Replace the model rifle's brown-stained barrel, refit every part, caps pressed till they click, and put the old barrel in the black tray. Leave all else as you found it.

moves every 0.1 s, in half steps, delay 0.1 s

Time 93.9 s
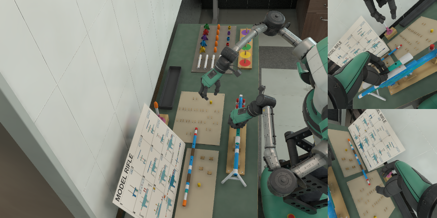C547 R525781523500600500408500461036t515521624i524572625m506572625r490540566l479539560e608736592 L551797484501600500597499476011t515469624i523442625m506443626r491460561l480462557e576774397

hold
L500512500
L500524500
L500526500
L500520500
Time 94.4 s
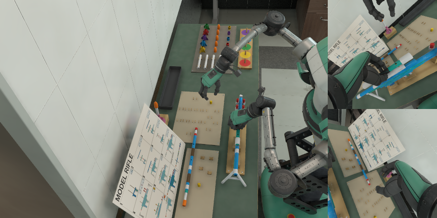C547 R525781523500600500408500461036t515521624i524572625m506572625r490540566l479539560e608736592 L551800484501600500597499476011t515469624i523442625m506443626r491460561l480462557e576775397

L502514500
L502508500
L500502500
hold
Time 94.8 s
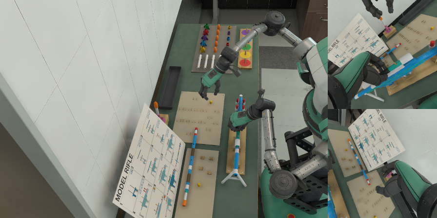C547 R525781523499600500408500461036t515521624i524572625m506572625r490540566l479539560e608736592 L551803484501600500597499476011t515469624i523442625m506443626r491460561l480462557e577777396

hold
Rt500499500i500502500m500499500
Rt499492501i498510502m499491496
Rt499480502i496521502m499479480
Rt500473500i494527499m500474461
Rt500476497i494522496m501483457
